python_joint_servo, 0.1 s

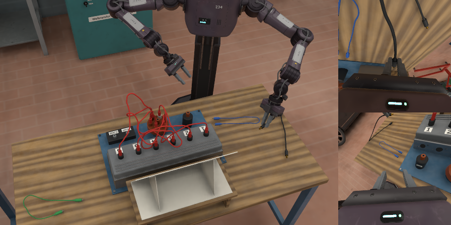R joints 45 81 -67 136 -34 -2 -102, 375 -103 201, 27 69 -67, 84 -51 -19, 46. L joints 54 61 -58 86 -62 -12 54, 592 324 143, 40 -20 -89, 72 67 18, 14. Torso joints 800. Base. Camera 1816 -37 1590, -65 -7 -76, -12 99 1
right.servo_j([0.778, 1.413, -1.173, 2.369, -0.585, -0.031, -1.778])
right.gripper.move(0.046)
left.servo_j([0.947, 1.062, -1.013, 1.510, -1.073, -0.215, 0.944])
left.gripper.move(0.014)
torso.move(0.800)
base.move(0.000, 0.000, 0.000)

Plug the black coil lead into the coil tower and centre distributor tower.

right.servo_j([0.915, 1.097, -1.217, 2.277, -0.789, -0.251, -1.639])
left.servo_j([1.071, 1.054, -1.025, 1.623, -1.265, -0.247, 0.866])
left.gripper.move(0.000)
torso.move(0.801)
